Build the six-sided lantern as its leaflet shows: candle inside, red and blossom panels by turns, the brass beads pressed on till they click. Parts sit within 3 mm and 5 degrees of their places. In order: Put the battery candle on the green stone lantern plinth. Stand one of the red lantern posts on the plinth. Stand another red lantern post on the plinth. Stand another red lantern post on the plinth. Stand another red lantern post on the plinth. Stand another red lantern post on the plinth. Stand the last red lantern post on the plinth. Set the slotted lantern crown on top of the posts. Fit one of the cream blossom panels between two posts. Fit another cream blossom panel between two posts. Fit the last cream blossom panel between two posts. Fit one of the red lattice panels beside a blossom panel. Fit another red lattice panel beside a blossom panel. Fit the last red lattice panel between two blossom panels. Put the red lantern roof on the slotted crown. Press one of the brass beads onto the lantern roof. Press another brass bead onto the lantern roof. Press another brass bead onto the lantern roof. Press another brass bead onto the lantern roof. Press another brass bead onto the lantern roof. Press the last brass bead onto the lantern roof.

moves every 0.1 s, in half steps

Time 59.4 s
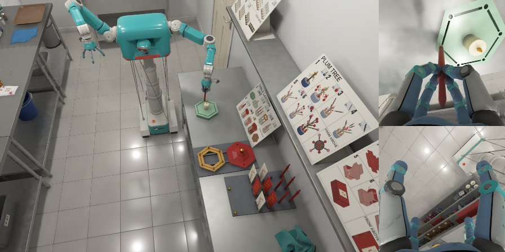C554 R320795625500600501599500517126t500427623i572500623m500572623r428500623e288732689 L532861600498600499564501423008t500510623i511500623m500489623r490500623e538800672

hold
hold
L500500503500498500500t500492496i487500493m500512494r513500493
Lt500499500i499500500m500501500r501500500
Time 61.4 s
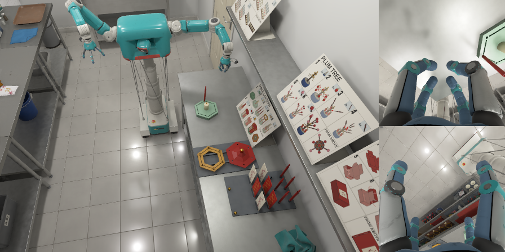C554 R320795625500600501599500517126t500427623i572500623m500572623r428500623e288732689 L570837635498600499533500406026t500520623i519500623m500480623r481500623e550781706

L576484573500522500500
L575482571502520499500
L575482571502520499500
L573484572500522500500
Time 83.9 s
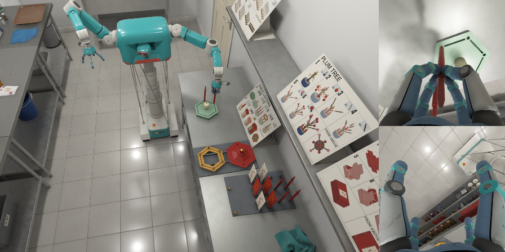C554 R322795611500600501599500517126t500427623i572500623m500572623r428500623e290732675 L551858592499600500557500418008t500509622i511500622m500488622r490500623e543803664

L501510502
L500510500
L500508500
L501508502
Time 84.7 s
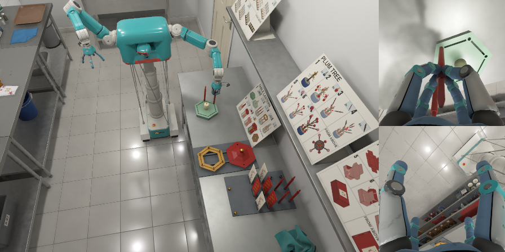C554 R322795611500600501599500517126t500427623i572500623m500572623r428500623e290732675 L552861592499600500557500418007t500509622i510500622m500488622r490500622e542804663

L500498500
hold
hold
hold
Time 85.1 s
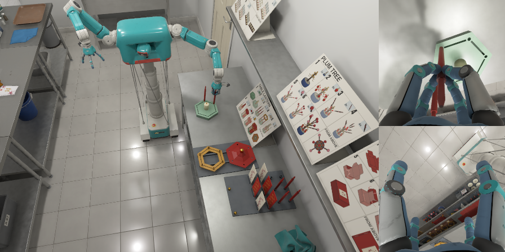C554 R322795611500600501599500517126t500427623i572500623m500572623r428500623e290732675 L552861592499600500557501418007t500509622i511500622m500488622r490500622e542804663

L500500503500498500500t500486492i480501488m500520488r520501487
L500502503t500494496i491500495m500510495r510500495
L500500503500498500500t500501500i501500500m500499500r499500500
L500494503501496502500t500502500i502500500m500498500r498500500
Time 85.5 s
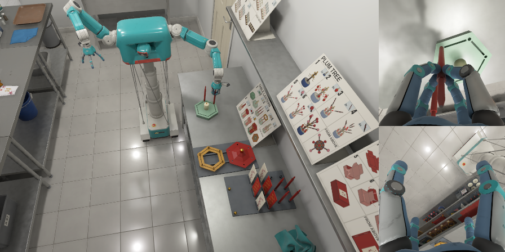C554 R322795611500600501599500517126t500427623i572500623m500572623r428500623e290732675 L551861592499600500558501419010t500511623i512500623m500487623r488500623e542804663

L501470502501498502500t500503500i503500500m500497500r497500500
L502442503500502500500t500503500i503500500m500497500r497500500
L509420511t500507500i506500500m500494500r494500500
L521414524499502498500
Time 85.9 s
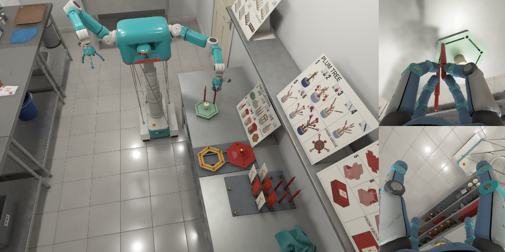C554 R322795611500600501599500517126t500427623i572500623m500572623r428500623e290732675 L552851593498600501558501418017t500514623i515500623m500484622r485500623e543799664

L542434546t500505500m500497500
L561460564500498500500i503500500r497500500
L569472573500496500500
L570472575500496500500
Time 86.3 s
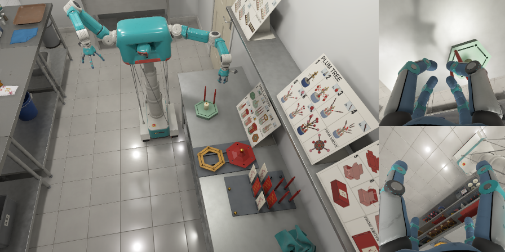C554 R322795611500600501599500517126t500427623i572500623m500572623r428500623e290732675 L564840605499600500559500419025t500519623i519500623m500481623r481500623e548793675

L569470573500496500500
L569470573502496499500
L568472572502496499500
L569474573500496500500
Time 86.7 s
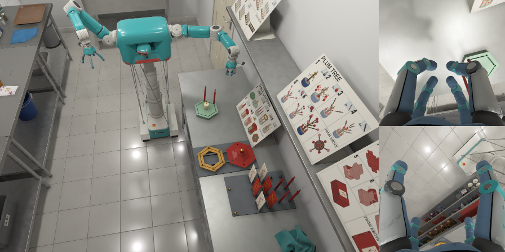C554 R322795611500600501599500517126t500427623i572500623m500572623r428500623e290732675 L581833623499600500561501421025t500519623i520500623m500481623r480500623e551787687

L570472572500496500500
L569472570
L565474569502496499500
L557476562
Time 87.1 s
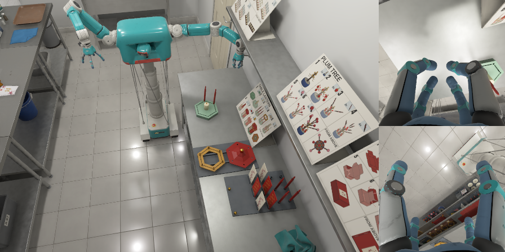C554 R322795611500600501599500517126t500427623i572500623m500572623r428500623e290732675 L594828637499600501563501423025t500519623i520500623m500481623r480500623e552783694

L546480550500498500500
L534486537500498500500
L517492519
hold
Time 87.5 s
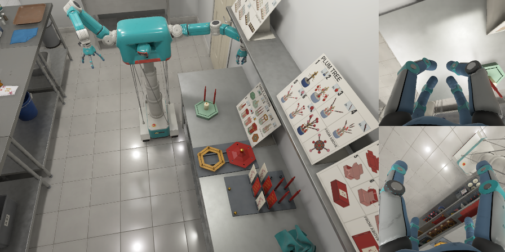C554 R322795611500600501599500517126t500427623i572500623m500572623r428500623e290732675 L602825645499600501564501424025t500519623i520500623m500481623r480500623e552782695

L500496500
hold
hold
hold
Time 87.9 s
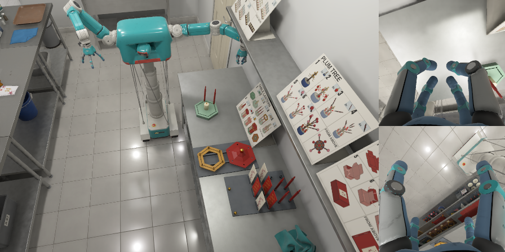C554 R322795611500600501599500517126t500427623i572500623m500572623r428500623e290732675 L602825645499600501564501424025t500519623i520500623m500481623r480500623e551782695

hold
hold
B503500500
B507500500
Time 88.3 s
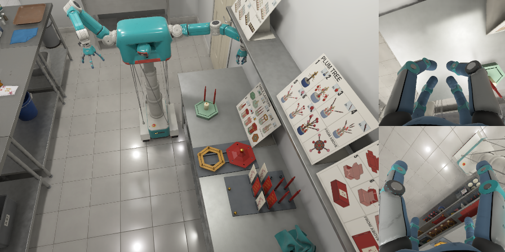C554 R322795610500600500599500517126t500427623i572500623m500572623r428500623e290732674 L602825644500600500564501423025t500519623i520500623m500481623r480500623e552782694

B512500500
B517500500
B522500500
B527500500
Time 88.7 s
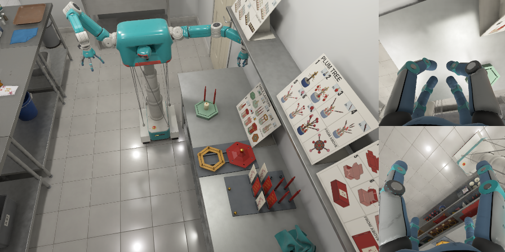C554 R323795602500600500599500517126t500427623i572500623m500572623r428500623e291732667 L603825636500600501564501423025t500519623i520500623m500481623r480500623e553782687

B531500499
B535500499
B539500499
B544500499
